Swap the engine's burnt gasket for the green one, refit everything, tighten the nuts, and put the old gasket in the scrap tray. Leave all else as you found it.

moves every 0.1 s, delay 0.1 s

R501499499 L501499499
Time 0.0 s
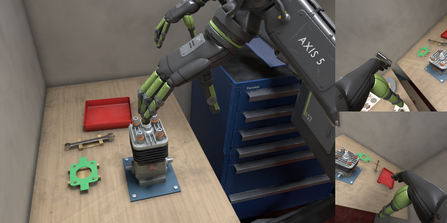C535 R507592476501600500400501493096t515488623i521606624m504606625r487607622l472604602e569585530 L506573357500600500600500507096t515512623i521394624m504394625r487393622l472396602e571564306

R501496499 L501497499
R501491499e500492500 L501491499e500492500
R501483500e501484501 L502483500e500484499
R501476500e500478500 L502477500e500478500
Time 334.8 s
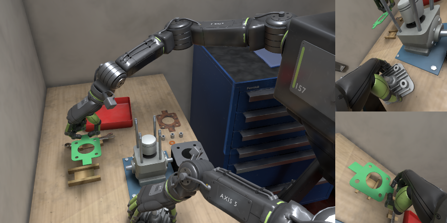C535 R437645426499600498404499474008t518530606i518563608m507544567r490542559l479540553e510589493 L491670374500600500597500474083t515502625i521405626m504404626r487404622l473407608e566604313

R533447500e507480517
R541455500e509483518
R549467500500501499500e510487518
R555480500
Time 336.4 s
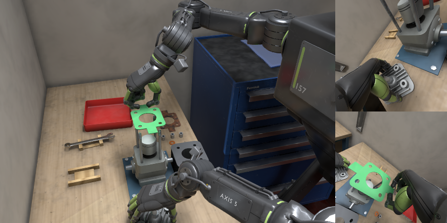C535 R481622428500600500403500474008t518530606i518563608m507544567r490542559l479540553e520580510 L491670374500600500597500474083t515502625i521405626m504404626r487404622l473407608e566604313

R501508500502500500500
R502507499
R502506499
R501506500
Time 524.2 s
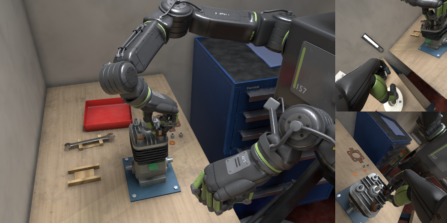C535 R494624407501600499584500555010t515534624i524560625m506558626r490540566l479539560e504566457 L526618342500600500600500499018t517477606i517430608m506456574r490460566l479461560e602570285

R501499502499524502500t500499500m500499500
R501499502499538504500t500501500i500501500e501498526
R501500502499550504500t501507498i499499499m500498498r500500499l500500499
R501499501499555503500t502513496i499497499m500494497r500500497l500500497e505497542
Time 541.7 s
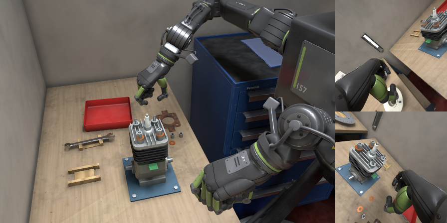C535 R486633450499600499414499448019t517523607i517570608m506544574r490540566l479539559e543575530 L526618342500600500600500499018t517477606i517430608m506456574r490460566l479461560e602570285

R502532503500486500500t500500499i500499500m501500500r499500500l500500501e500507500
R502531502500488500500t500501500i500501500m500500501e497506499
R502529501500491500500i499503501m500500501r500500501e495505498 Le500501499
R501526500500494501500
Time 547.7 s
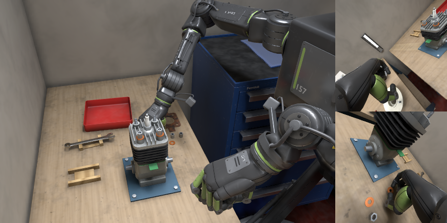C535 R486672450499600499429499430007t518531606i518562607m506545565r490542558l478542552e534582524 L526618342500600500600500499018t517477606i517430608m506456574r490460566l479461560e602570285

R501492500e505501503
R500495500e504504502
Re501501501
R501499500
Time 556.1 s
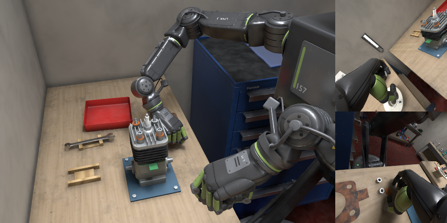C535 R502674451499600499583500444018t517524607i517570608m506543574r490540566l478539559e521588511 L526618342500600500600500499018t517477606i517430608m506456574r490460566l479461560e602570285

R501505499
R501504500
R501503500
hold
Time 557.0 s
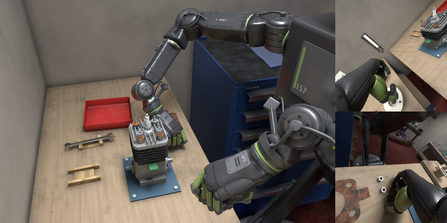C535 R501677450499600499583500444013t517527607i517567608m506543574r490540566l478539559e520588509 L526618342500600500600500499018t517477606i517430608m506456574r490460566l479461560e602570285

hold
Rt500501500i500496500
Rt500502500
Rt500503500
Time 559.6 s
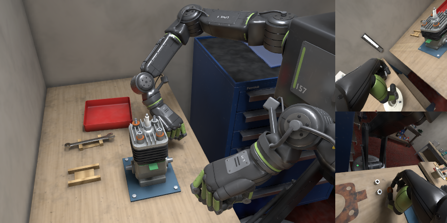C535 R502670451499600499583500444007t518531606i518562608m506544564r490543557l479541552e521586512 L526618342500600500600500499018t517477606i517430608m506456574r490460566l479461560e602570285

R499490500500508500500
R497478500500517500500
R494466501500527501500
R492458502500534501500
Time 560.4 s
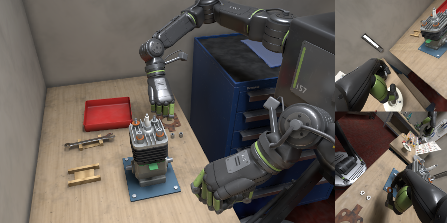C535 R497647451499600499529499404007t518531606i518562608m506544564r490543557l479541552e537580526 L526617342500600500600500499018t517477606i517430608m506456574r490460566l479461560e602570285

R494473493500541500500
R494475492500540500500
R495476493500539500500
R495476493500539500500
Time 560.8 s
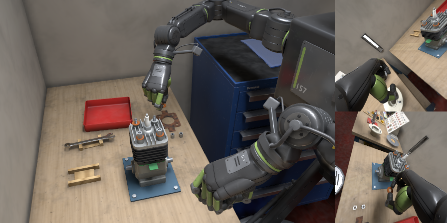C535 R493634449499600499469499405007t518531606i518562608m506544564r490543557l479541552e546579532 L526618342500600500600500499018t517477606i517430608m506456574r490460566l479461560e602570285

R494476493500540500500
R494476492499540500500
R495479487499541500500e473487484 Le500500501
R496485480500541500500
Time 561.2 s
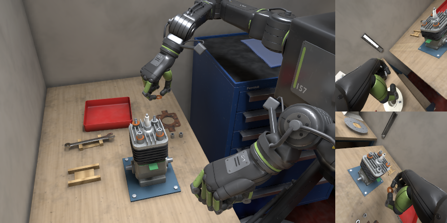C535 R491623445500600498417499445007t518531606i518562608m506544564r490543557l479541552e544578531 L526618342500600500600500499018t517477606i517430608m506456574r490460566l479461560e602570285

R497490473501540500500
R500498466500539500500
R501501465500536500500
R501504468500532500500
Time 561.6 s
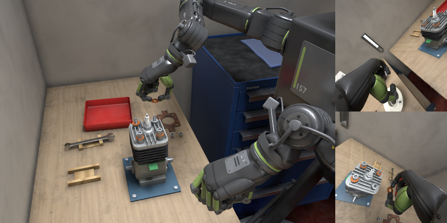C535 R490621432500600499400500501007t518531606i518562608m506544564r490543557l479541552e523570514 L525618342500600500600500499018t517477606i517430608m506456574r490460566l479461560e602570285

R502506477500524500500e473493453
R502507488500512500500
R501505497500504500500
R501502501
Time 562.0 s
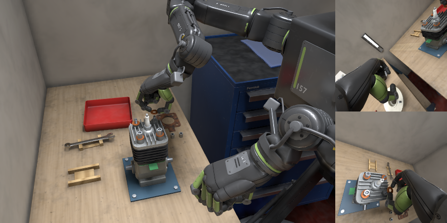C535 R490623423500600499404500529007t518531606i518562608m506544564r490543557l479541552e511567494 L526618342500600500600500499018t517477606i517430608m506456574r490460566l479461560e602570285

hold
R501499501500500500500
hold
R501500500
R500501500
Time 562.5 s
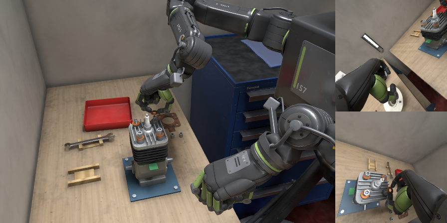C535 R490624424500600499404500529007t518531606i518562608m506544564r490543557l479541552e511567493 L526618342500600500600500499018t517477606i517430608m506456574r490460566l479461560e602570285

R500502501
R501503501
R501504501
R501504500
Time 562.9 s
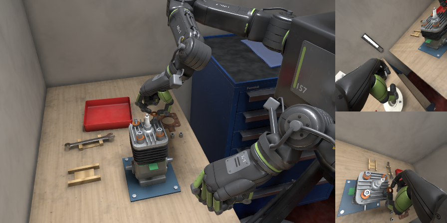C535 R490625424500600499404500529007t518531606i518562608m506544564r490543557l479541552e511568493 L526618342500600500600500499018t517477606i517430608m506456574r490460566l479461560e602570285

R501503500
R501503501
R501504501
R501505501
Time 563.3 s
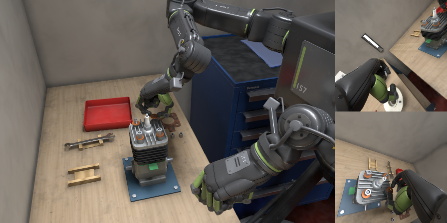C535 R490627424500600499404500529007t518531606i518562608m506544564r490543557l479541552e510569493 L526618342500600500600500499018t517477606i517430608m506456574r490460566l479461560e602570285

R501504500
R501503500
hold
hold
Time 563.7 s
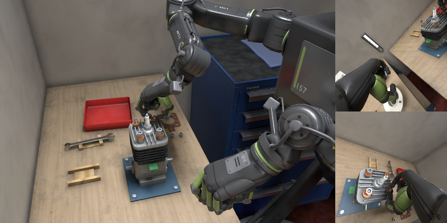C535 R490629424500600499404500529007t518531606i518562608m506544564r490543557l479541552e510570493 L526618342500600500600500499018t517477606i517430608m506456574r490460566l479461560e602570285

hold
R500499501500501500500t500501499i500498499
Rt500501500i500499500
R501499500t500498500i500502500
Rt500495500i500505500
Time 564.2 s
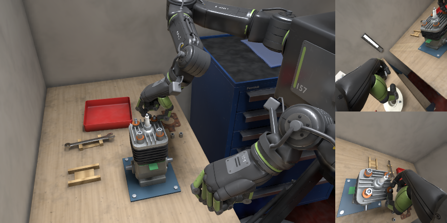C535 R490630424500600499405500530007t518531607i518562608m506544564r490543557l479541552e510570493 L526618342500600500600500499018t517477606i517430608m506456574r490460566l479461560e602570285

R501498500500499500500t499492500i499509500m500500502r500500502l500499502
R501496501t499494500i499507500m500499506r500498504
R501493501m500499507r500499504l500499505
R501489500m500500506r499501504l500499504
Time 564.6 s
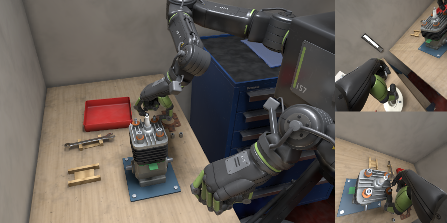C535 R490629424500600499404500529018t517524607i517570608m506544568r490541560l479540554e510570493 L526618342500600500600500499018t517477606i517430608m506456574r490460566l479461560e602570285

R501485500m500500504r499501503l500499504
R501481501500499500500m500500503r500500502
R500480507500492500500l500500502
R500481513500483500500r500499501
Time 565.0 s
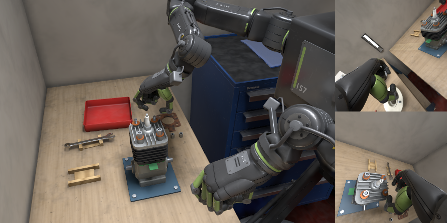C535 R490622424500600499404500527018t517523606i517571608m506543573r490542564l478539558e511567494 L526618342500600500600500499018t517477606i517430608m506456574r490460566l479461560e602570285

R499483522499471500500r500499501l501500501
R498484528500463500500
R498488525500466500500r500499501
R499491517500475501500r500499501
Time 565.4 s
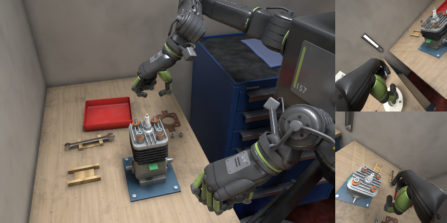C535 R488615434500600499401500483018t517523606i517571608m506543574r490541565l479539560e523569513 L526617342500600500600500499018t517477606i517430608m506456574r490460566l479461560e602570284

R499495508500487501500
R500498502500496500500r500500501
hold
hold
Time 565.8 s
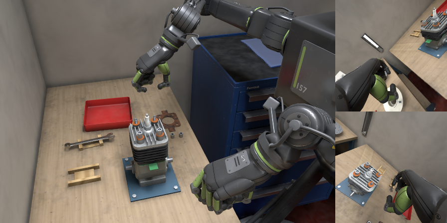C535 R488613437499600499406499466018t517523606i517571608m506543574r490540566l479539560e531571521 L526618342500600500600500499018t517477606i517430608m506456574r490460566l479461560e602570285

hold
hold
hold
R502499500
hold
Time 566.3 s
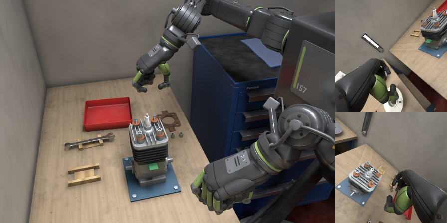C535 R488613437500600499406499466018t517523606i517571608m506543574r490540566l479539560e531571521 L526618342500600500600500499018t517477606i517430608m506456574r490460566l479461560e602570285

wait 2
Rt500500501i499501502m500500501
Rt501495509i499508511m499501512
Rt501483517i501521517m498514535
Rt501471516i503530514m499537547
Rt499471508i505523506m501558538
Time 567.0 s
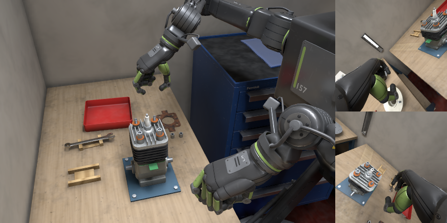C535 R488613437500600499406499466029t517518616i516580619m506544588r490540566l479539560e531571521 L526618342500600500600500499018t517477606i517430608m506456574r490460566l479461560e602570285

Ri506510500m502545517
Rt498491498i505505499m501528502
Rm500512499
Ri501503499m500507500
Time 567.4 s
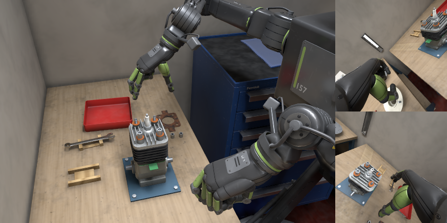C535 R488613437500600499406499466096t516489624i523603625m506599625r490540566l479539560e531571521 L526618342500600500600500499018t517477606i517430608m506456574r490460566l479461560e602570285

hold
R502501503500495501500t499511501i500485501m500488500
R502504508499487501500m500488500
R504508514498478502500t499515501i500487501m500489500
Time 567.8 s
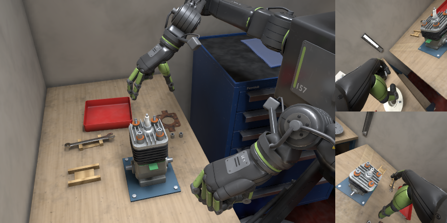C535 R488614438499600499407499464096t516490624i524602625m506604625r490540566l479539560e532572522 L526618342500600500600500499018t517477606i517430608m506456574r490460566l479461560e602570285

R505512519497470503500t500512500i500489500m500488500
R505514521497467504500t500513500i500488500m500488500
R503512521496467504500t500513500m500488500
R503512519496468503500t500512500i500489500m500488500
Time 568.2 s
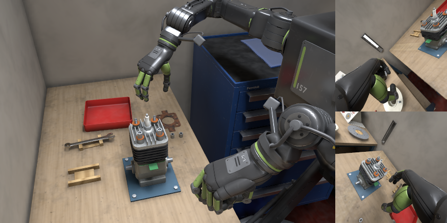C535 R489619445496600494429493430063t515507624i524584626m506587625r490540566l479539560e546577532 L526617342500600500600500499018t517477606i517430608m506456574r490460566l479461560e602570285

R504514518496469503500t500510500i500489500m500488500
R506517516496469503500t500509500i500495500m500493500
R509520512496474502500t500502500i500496500m500495500
R511523507497480501500t500503500m500497500
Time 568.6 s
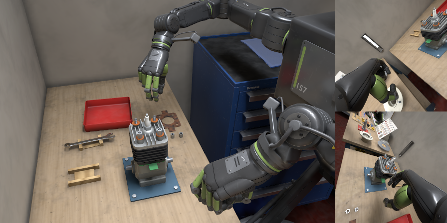C535 R490625453496599486469485406037t515520624i524572626m506573625r490540566l479539560e552579535 L526618342500600500600500499018t517477606i517430608m506456574r490460566l479461560e602570285

R512524505498483500500t500501500i500497500
R512524504498483500500t501506499i500496499m500496499r500500498l500501498
R512525504498484501500t500502500i500499500m500499500r500500501l500501500
R512525504498484501500i500501500r500500501l500500501
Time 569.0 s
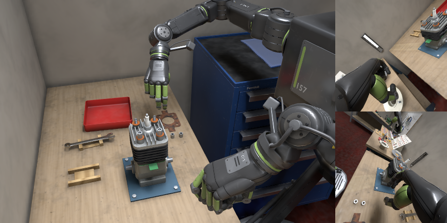C535 R494637456500598482496482402031t515523624i524569625m506570625r490540566l479539559e551579534 L526618342500600500600500499018t517477606i517430608m506456574r490460566l479461560e602570285

R512524505498484500500m500501500r500500501l500499501
R512524505498485500500t500499500
R511525504498486500500
R509524503498487500500
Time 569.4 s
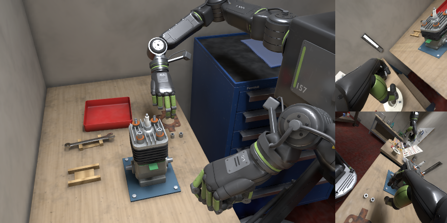C535 R499648458504598479519479404030t515524624i524570625m506569625r490540566l479539560e546580532 L526618342500600500600500499018t517477606i517430608m506456574r490460566l479461560e602570285

R507522502499491500500
R504520501500496501500e488501494
R502519500e488500494
R500518499
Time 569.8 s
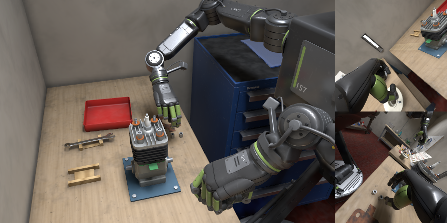C535 R502659460507597478532477408031t515524624i524570625m506569625r490540566l479539560e541581529 L526617342500600500600500499018t517477606i517430608m506456574r490460566l479461560e602570285

R501516500
R502511500
R501505500
R501501499
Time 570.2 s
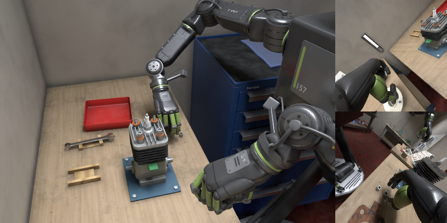C535 R502666460506597478532478408031t515524624i524570625m506569625r490540566l479539560e538582527 L526618342500600500600500499018t517477606i517430608m506456574r490460566l479461560e602570285

hold
hold
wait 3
R500498499
hold
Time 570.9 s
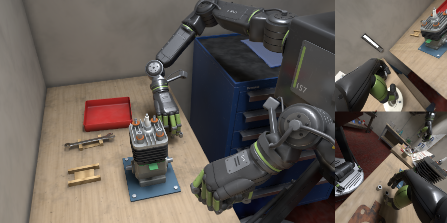C535 R502667459506597478532478408031t515524624i524570625m506569625r490540566l479539560e537582527 L526618342500600500600500499018t517477606i517430608m506456574r490460566l479461560e602570285

R501498499500499500500
hold
hold
R501503500500503500500t500505500i500495500m500496500
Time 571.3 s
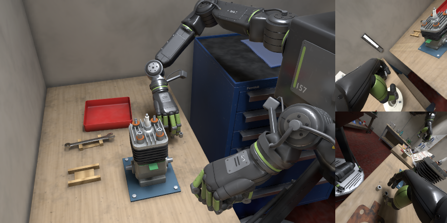C535 R502667459506597478532478408031t515524624i524570625m506569625r490540566l479539560e537582526 L526618342500600500600500499018t517477606i517430608m506456574r490460566l479461560e602570285

R502506501500506500500
R502507501t500505500i500495500m500496500
R502507500t500504500i500494500m500495500
R501505499t500504500i500495500
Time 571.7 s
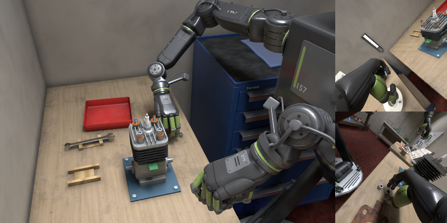C535 R502670460505597478527477407021t515528624i524565626m506565625r490540566l479539560e538583527 L526617342500600500600500499018t517477606i517430608m506456574r490460566l479461560e602570285

R501503500t500504500i500494500m500495500e501504500
R501501500500501500500t500504500i500494500m500495500
Rt500504500i500494500m500495500
Rt500504500i500494500m500495500
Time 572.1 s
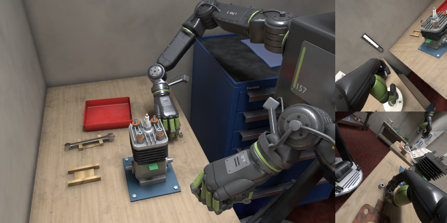C535 R502671460505597478527477406010t515533624i524558626m506559625r490540566l479539560e537584527 L526618342500600500600500499018t517477606i517430608m506456574r490460566l479461560e602570285

Rt500499500i500493500m500495500
Rt500505499i499497499m500498499
Rt501510496i498496497m500497497r500500497l501501498
R501500500t502516494i498495496m500495496
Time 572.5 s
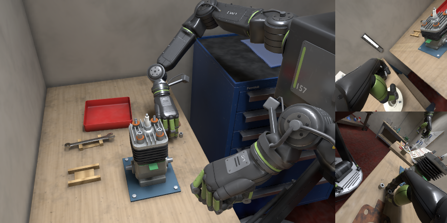C535 R502671460505597478527477406006t515533625i524553627m506557625r490540566l479539560e537584527 L526618342500600500600500499018t517477606i517430608m506456574r490460566l479461560e602570285

Rt502515495m500495497r500500497l501501497
Rt502512496r500500497l501500497
Ri498493498m500494498r500500497
R501497499r500500497l500500498
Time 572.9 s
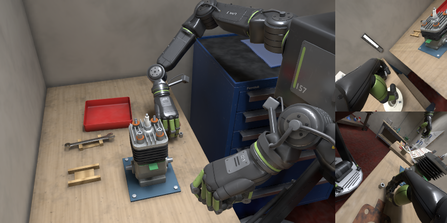C535 R502671460505597478527477406004t515537623i524555625m506557624r490540563l479540556e537584527 L526618342500600500600500499018t517477606i517430608m506456574r490460566l479461560e602570285

R501496499r500500497l500500498
R501490500
R500482500500499500500i498492497r500501497l500501498
R496471497501497500500
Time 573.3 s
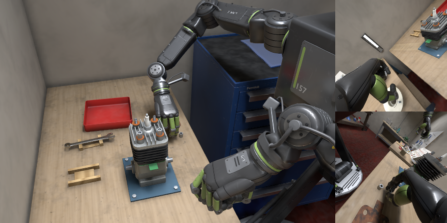C535 R502669460505597478527477406004t515537623i524555626m506557625r490540559l479540554e538584527 L526618342500600500600500499018t517477606i517430608m506456574r490460566l479461560e602570285

R490459493501493500500
R484449490500490500500r499501499l500501498
R480444488500488500500
R478443488500487500500
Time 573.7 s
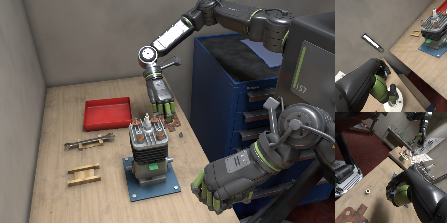C535 R496650456508597479537477410004t515536623i524555626m506557625r490541557l478541552e538581527 L526617342500600500600500499018t517477606i517430608m506456574r490460566l479461560e602570285

R478443488500486500500r500501499e475487480 Le500499500
R479445485500486500500e470484474
R480448481500485500500
R481457471500482500500
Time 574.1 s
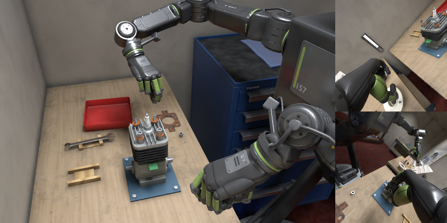C535 R488628451511597480554477419004t515536623i524555626m506557625r490542556l478541551e528576519 L525618342500600500600500499018t517477606i517430608m506456574r490460566l479461560e602570285

R482470457500478500500
R483481447501476500500
R484486443501476500500e465492421
R488494452500480500500e476495428
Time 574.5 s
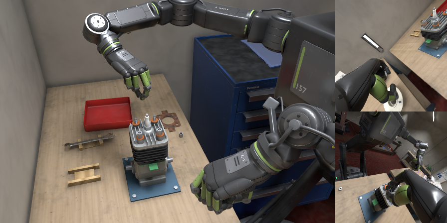C535 R479613431518597486579477443004t515536623i524555626m506557625r490542556l478541551e511571495 L525618342500600500600500499018t517477606i517430608m506456574r490460566l479461560e602570285

R494505470500487501500
R499513487500493501500
R500514497
R500511501
